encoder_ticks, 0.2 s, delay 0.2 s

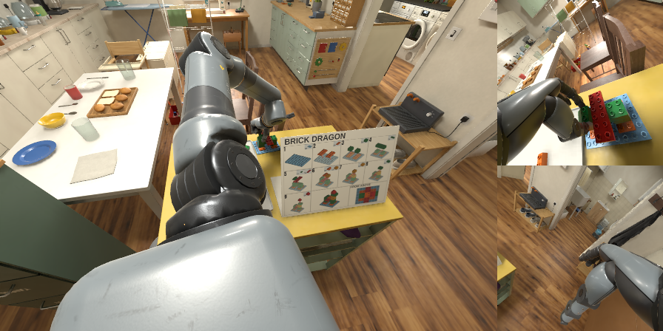R joints 86 42 -40 80 -122 99 -135, 616 -36 1320, 0 0 -100, 100 0 0, 96, tips 17 -13 122, 29 106 123, 6 107 125, -18 107 121. L joints 50 101 -94 75 -108 53 -74, 357 707 931, 1 1 -100, 22 -98 -1, 15, tips 14 -24 123, 25 -66 125, 6 -45 64, -14 -42 57. Torso joints 759. Base. Head 71 49. Camera 75 72 1511, 21 62 -75, 95 -33 0
3026,2526,1594,2963,656,3171,509,96,17,-13,122,29,106,123,6,107,125,-18,107,121,2615,3201,980,2906,825,2651,1211,15,14,-24,123,25,-66,125,6,-45,64,-14,-42,57,759,0,0,2048,2855,2605

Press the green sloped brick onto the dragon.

3026,2526,1595,2963,656,3171,509,96,17,-13,122,29,106,124,6,107,125,-18,107,121,2623,3228,989,2933,821,2665,1209,19,15,-20,123,25,-71,125,6,-45,65,-13,-42,58,760,0,0,2048,2855,2605
